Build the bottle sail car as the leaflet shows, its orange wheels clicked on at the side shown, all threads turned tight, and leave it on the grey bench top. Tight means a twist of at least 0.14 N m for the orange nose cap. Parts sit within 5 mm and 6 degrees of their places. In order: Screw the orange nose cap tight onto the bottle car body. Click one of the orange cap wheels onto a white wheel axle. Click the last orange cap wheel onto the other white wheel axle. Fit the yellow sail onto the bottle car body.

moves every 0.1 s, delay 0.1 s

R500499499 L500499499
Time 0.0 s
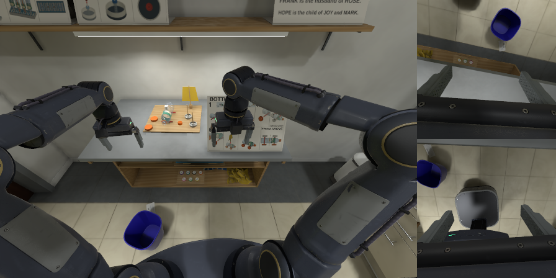C546 R519607344500600500599500513110e574544288 L418618349500600500401500487110e418544272

B503499504
B512495514
B524491528
R501501502 B536487542
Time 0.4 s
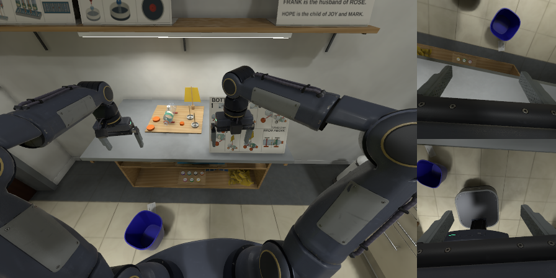C546 R519607345500600500599500513110e574544287 L418618349500600500401500487110e419544273

B546484554
B553481562
B559480569
B561480572
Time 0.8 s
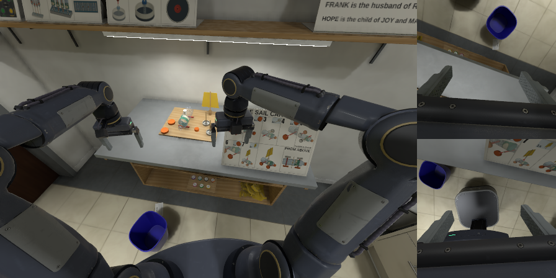C546 R519607345500600500599500513110e574544283 L418618349500600500401500487110e418544271

B560480571
B559480570
B554482563
B545485552
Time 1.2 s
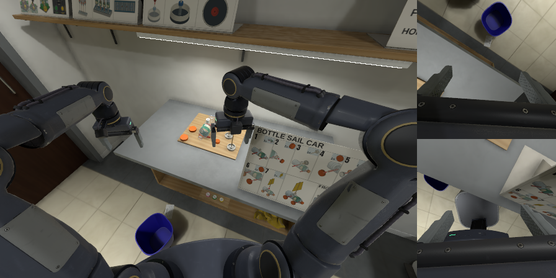C546 R519607344500600500599500513110e574544283 L418618349500600500401500487110e418544270

B536487542
B524491529
B511495514
hold
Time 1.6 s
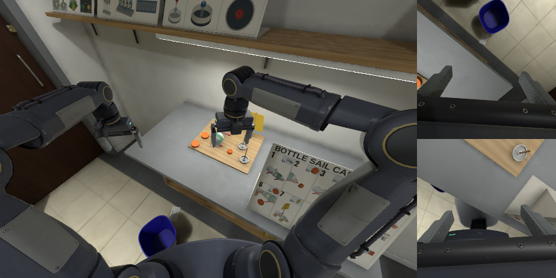C546 R519607344500600500599500513110e574544285 L418618348500600500401500487110e418544270

hold
hold
hold
R500500500 L507502504501501499472
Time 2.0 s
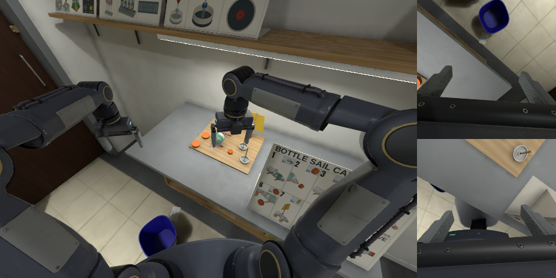C546 R519607344500600500599500513110e574544288 L418618349500600500401500487110e418544272

L515503508502503498500
L528507516503505497500
L539511524505507496500
L546513528506509495500
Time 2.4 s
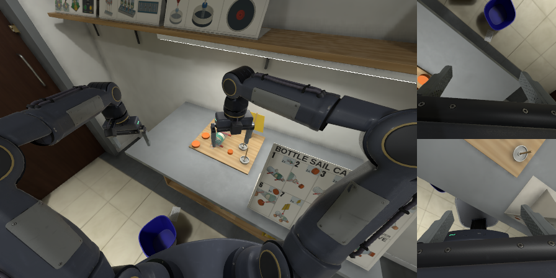C546 R519607344500600500599500513110e574544288 L427620354503600503400504492106e419545275

R501499499 L549513529506509494500
L549513529506509494500
L549514529507509494500
L548514529507509494500
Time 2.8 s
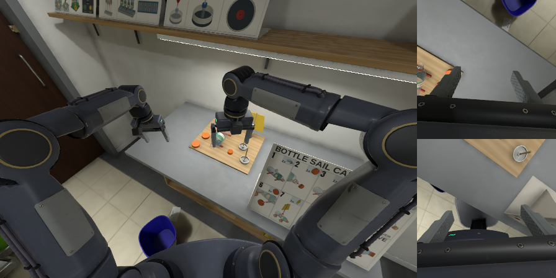C546 R519607344500600500599500513110e574544287 L447626367512599510401512507082e423549285

L547513528506509494500
L548513528506509494500
L548513527506509494500
L549513527507509494500
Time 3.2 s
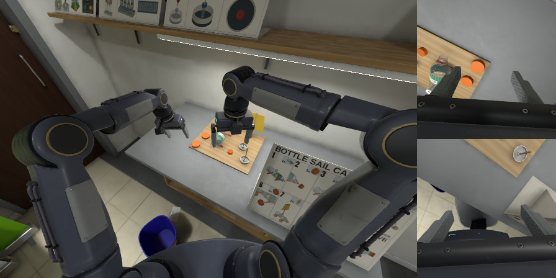C546 R519607344500600500599500513110e574544287 L467633380522596516404519521082e429556296

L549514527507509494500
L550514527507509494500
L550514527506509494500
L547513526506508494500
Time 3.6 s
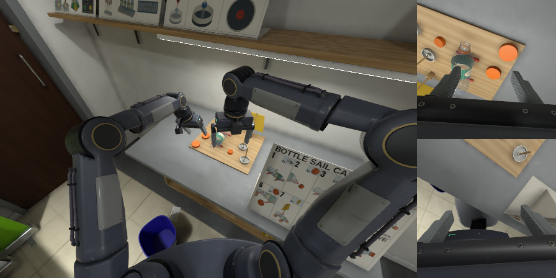C546 R519607344500600500599500513110e574544287 L489639391533592521410524536082e437565308

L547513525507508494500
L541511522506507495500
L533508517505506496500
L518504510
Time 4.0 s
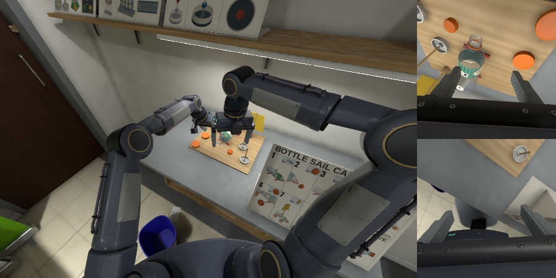C546 R519607344500600500599500513110e574544287 L508644402542588524416528547082e447579317

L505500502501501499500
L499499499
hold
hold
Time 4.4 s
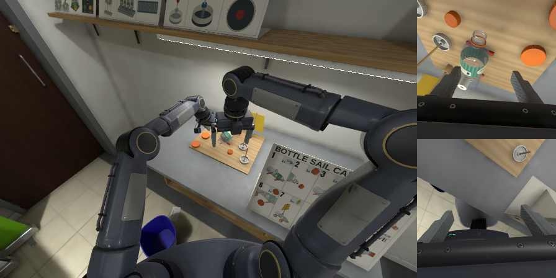C546 R519607344500600500599500513110e574544287 L510645404544587524418528550082e451583320

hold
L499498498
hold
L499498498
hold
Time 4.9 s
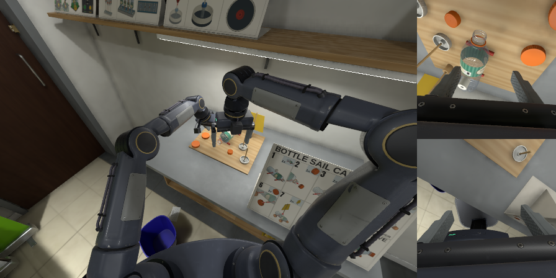C546 R519607344500600500599500513110e574544287 L510645403544587524418528549082e450583319

hold
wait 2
B503500496
B505500492
B507501489
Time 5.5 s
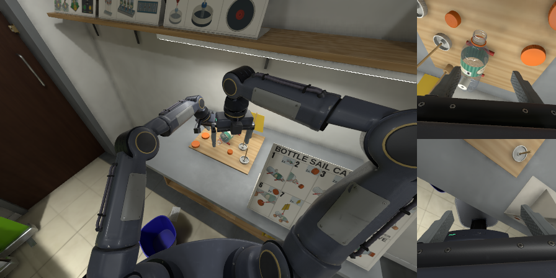C546 R519607344500600500599500513110e574544288 L510645404544587524418528549082e450582320

B509501487
B510501485
B508500486
B506500489
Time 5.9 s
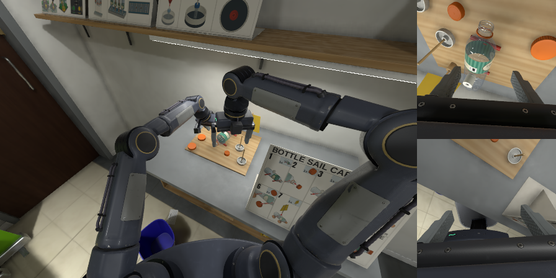C546 R519607344500600500599500513110e574544287 L510645403544587524418528549082e450582319

B505500493
hold
hold
hold
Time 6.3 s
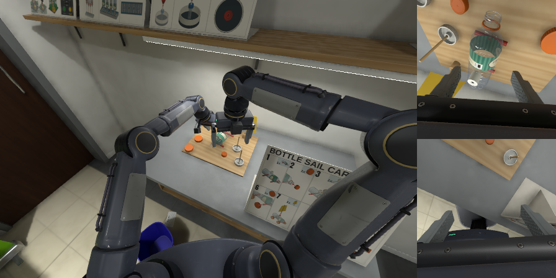C546 R519607344500600500599500513110e574544287 L510645403544587524418528549082e450582319

hold
hold
hold
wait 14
L501499499501502499500
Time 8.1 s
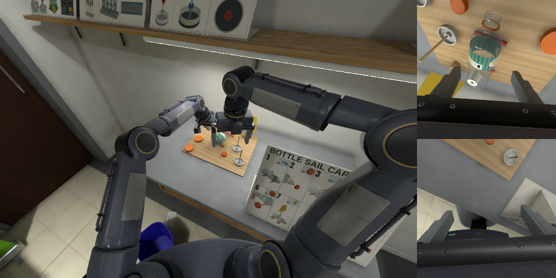C546 R519607344500600500599500513110e574544287 L510645403544587524418528549082e450582319

L503500500502504499500
L506505501503506499500
L510510502503507498500
L514518505502505498500
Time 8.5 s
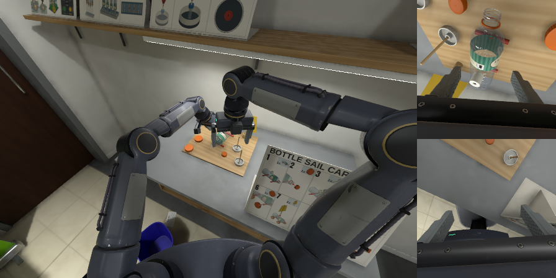C546 R519607344500600500599500513110e574544287 L512646404547585524422527556082e450584320

L516525506501503499500
L517527506
L516525506
L510518504
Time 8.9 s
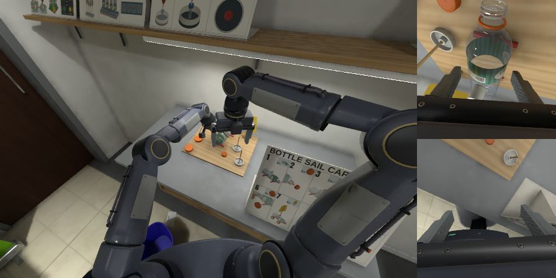C546 R519607344500600500599500513110e574544287 L519657407549584522424528559082e456594323

L506512502501500500460
L503506501501500500460
L502502500500500500460
L500500499500500500460
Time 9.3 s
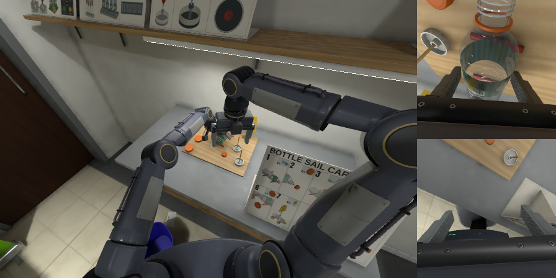C546 R519607344500600500599500513110e573544287 L522662408549584523424527559074e461601324

L500499499500500500460
L499499498500499500490
L499499498500500500490
L498499499501500500490
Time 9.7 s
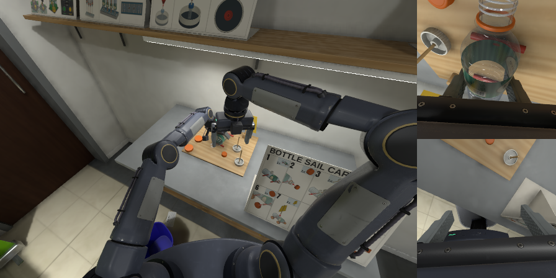C546 R519607344500600500599500513110e573544287 L522662408548584523424528559057e461601324

L499499499
hold
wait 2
R500501500500501500460 L497494498
R500504502500504500460 L494489497499499500500
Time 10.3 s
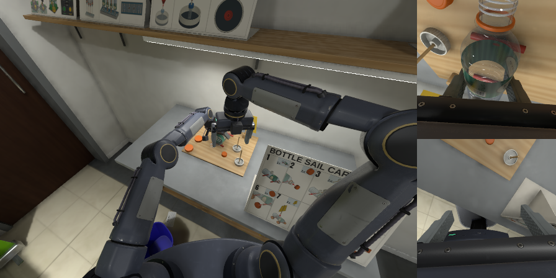C546 R519607344500600500599500513110e573544287 L522662409548584523424527559057e461601324

R502511507500509500460 L489483496498496499500
R503517511500513500500 L485481493496493498500
R504522515500516500460 L481483491494489498500
R504524516501517500460 L480489489492486498500
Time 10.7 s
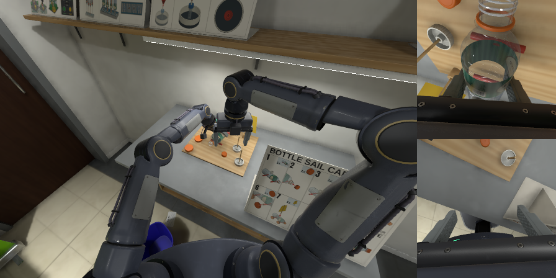C546 R520612347500600499600500501091e573545290 L518656407548584523421530554057e456594323

R505525517501518500471 L480492488491485498500
R505525517500519500500 L479492488491484498500
R505524517500519500500 L479493488491484498500
R504525518501519499500 L479492488491483497500
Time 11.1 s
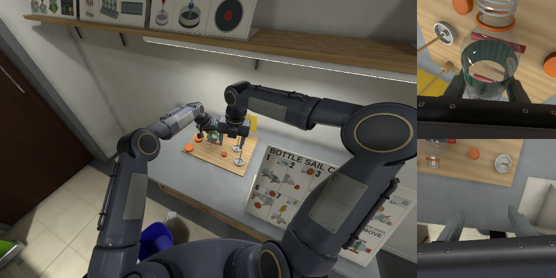C546 R522623355500600499597500475070e572548296 L510652403546586523413538531057e449584320

R501524518501519499500 L480492488492484497500
R499524518500519500500 L480493488491484498500
R498524518500518500500 L480494487491484498500
R497524519501518500500 L481494486491484498500
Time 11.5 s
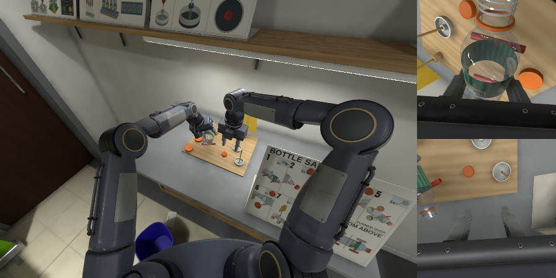C546 R523634363500600499586500448048e569552304 L501650398543587523410544504057e444576316

R496524518501518500500 L482494484492484498500
R497524518501518500500e492516521 L483494483491484497500
R497523518501518500500 L484494483491484497500
R497523518500518500500 L483495483491484498500
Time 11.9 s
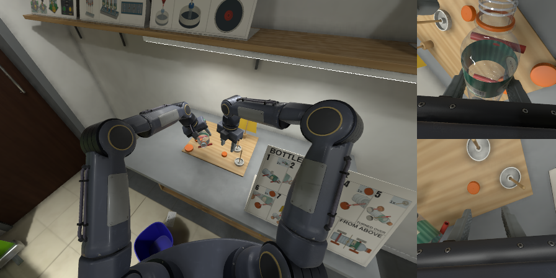C546 R522644371500600500568500427048e565558312 L494647392541588522414546476057e440569311

R496519515500515500500 L484495482491484498500
R497514511501512500500 L484495482491484498500
R499507506501507500500 L483495482491484498500
R500502502 L484495482491484497500
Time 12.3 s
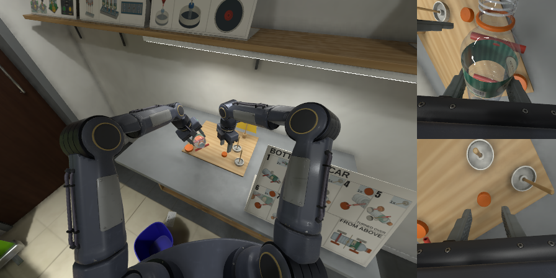C546 R521653378500600499550499413048e561563318 L487646385539590520425544450057e437562305

L483495483492484497500
L483494483492484498500
L484494483491484498500
L485495482491484497500
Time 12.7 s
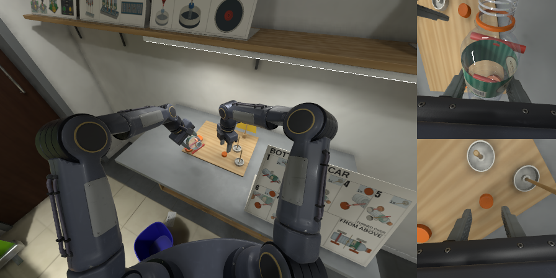C546 R521654379500600500548500412048e561564319 L480644378538591518441539429057e434557299

L485499484491484498500
L488502487491484498500
L493506491492486498500
L496508495494489498500
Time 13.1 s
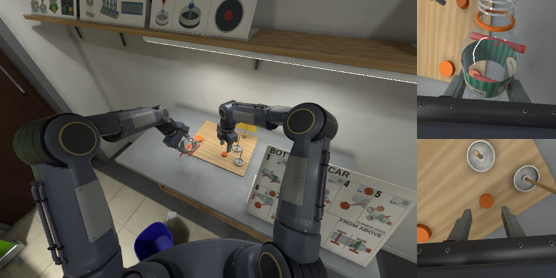C546 R521654379500600500548500412048e561564319 L474643371537591515462530412057e433553295

L498506497497494499500
hold
hold
hold
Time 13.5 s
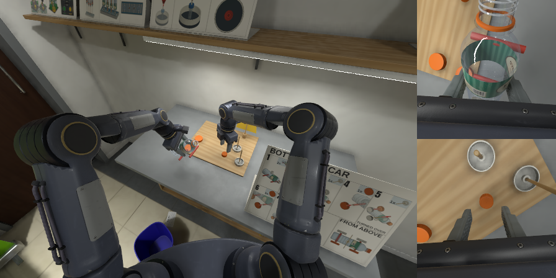C546 R521654379500600500548500412048e561564319 L473646370538592514472526407057e433554295

hold
hold
L501499499
R499499498
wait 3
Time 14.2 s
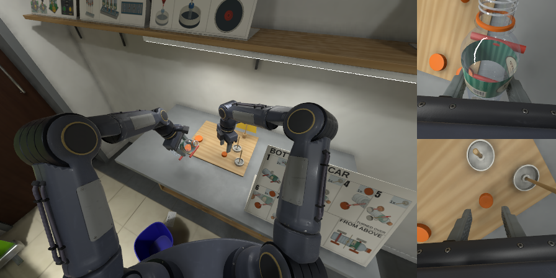C546 R521654379500600500548500412048e561563319 L473646370538592514472526407057e433553295

R501505499
R501512499
R501522499
R500527500
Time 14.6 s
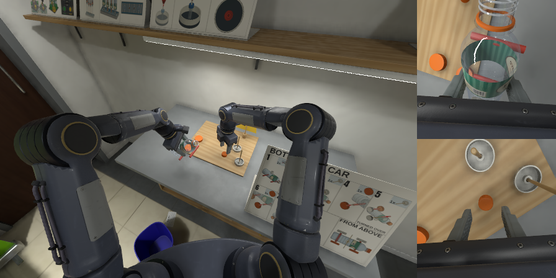C546 R521657379500600500548500412048e561564320 L473646370538592514472526408057e433553295

R500525499
R500517499501500500460
R500508499501500501460 L500499499
R500503499500500500460
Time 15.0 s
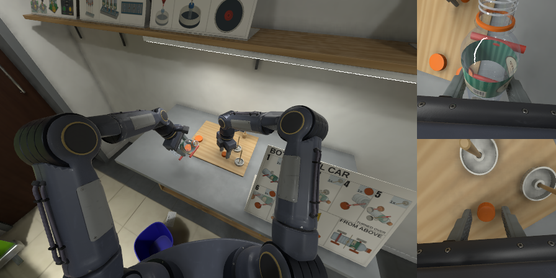C546 R521667379500600500548500412048e560568323 L473646370538592514472526407057e433553295

R500501499500500500500
hold
R500499499500500500465
hold
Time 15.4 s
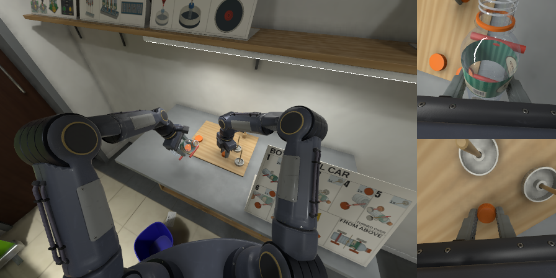C546 R521668379500600500548500412029e560569323 L473646370538592514472526408057e433554295

hold
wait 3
R499493499501500501500
R498485497502500502500
R493472493505499505500e512484485
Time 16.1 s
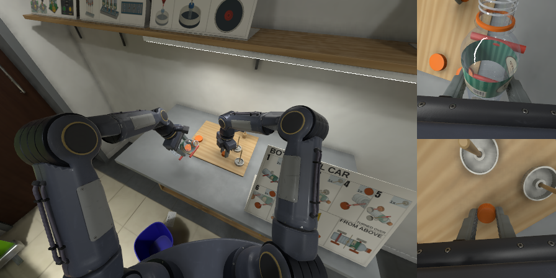C546 R521666379499600501548501412029e560568323 L473646370538592514472526407057e433554295

R488462490509498508500e517477476
R485454487511498511500
R482452485512497513500
R480451484513497513500
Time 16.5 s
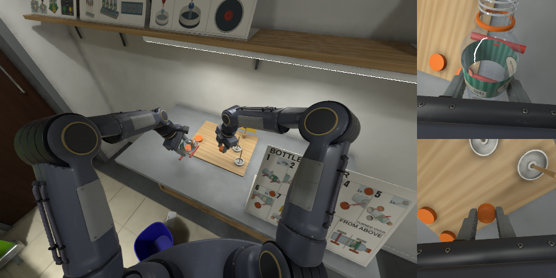C546 R515649375486598514549519415029e566559313 L473646370538592514472526407057e433554295

R480452484513497513500
R476455482514497513500
R473459479514497513500
R468467476513497513500
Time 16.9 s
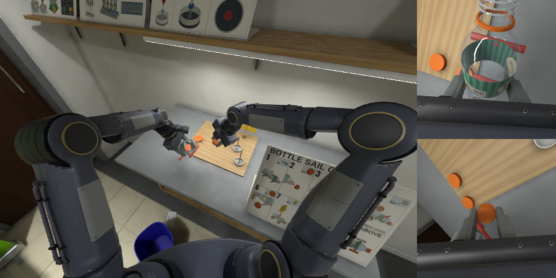C546 R506630368467589532547545424029e572548296 L473646370538592514472526407057e433554296

R464474475513497513500
R466483478510497511500
R473489484509495506500
R486495492515482494500
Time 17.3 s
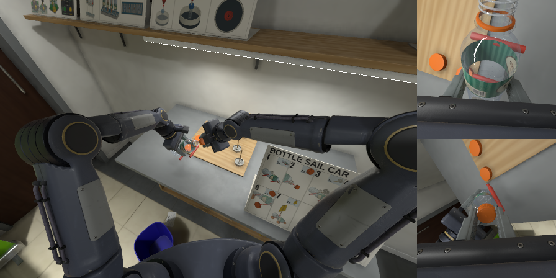C546 R492620358451575544540564435029e573543284 L473646370538592514472526408057e433554296

R495498497523467482500e507505506
R500500499527461476500e511507509
R501500499528459474500
R500499499528460474500
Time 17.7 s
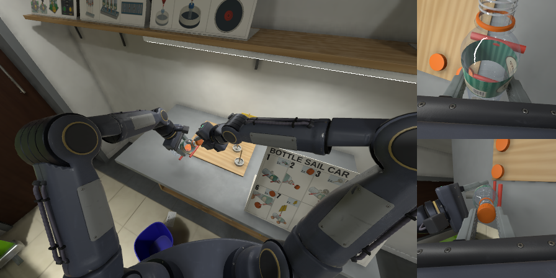C546 R490619357449573546577562487029e575544285 L473646370538592514472526408057e433554296

R500499499528461475500
R500500499528460474500
R500500499528460474500
R500499499528459474500e512511512
